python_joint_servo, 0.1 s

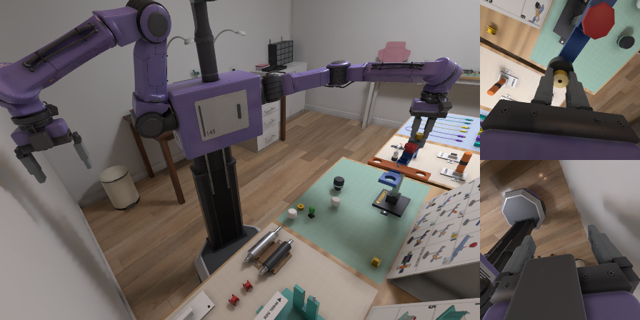R joints 170 -20 -71 128 41 -82 -55, 204 -487 397, 0 0 -100, 0 -100 0, 94. L joints 107 75 76 67 -47 -115 155, 495 593 267, 1 -3 -100, -81 -58 1, 25. Torso joints 788. Base. Camera 850 -295 682, -77 36 -53, 48 87 -10
right.servo_j([2.964, -0.350, -1.245, 2.231, 0.707, -1.424, -0.956])
right.gripper.move(0.094)
left.servo_j([1.875, 1.317, 1.330, 1.174, -0.825, -2.015, 2.713])
left.gripper.move(0.025)
torso.move(0.788)
base.move(0.000, 0.000, 0.000)

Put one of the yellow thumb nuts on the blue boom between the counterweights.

right.servo_j([2.963, -0.350, -1.245, 2.230, 0.708, -1.425, -0.955])
left.servo_j([1.862, 1.310, 1.340, 1.165, -0.822, -2.021, 2.523])
left.gripper.move(0.001)
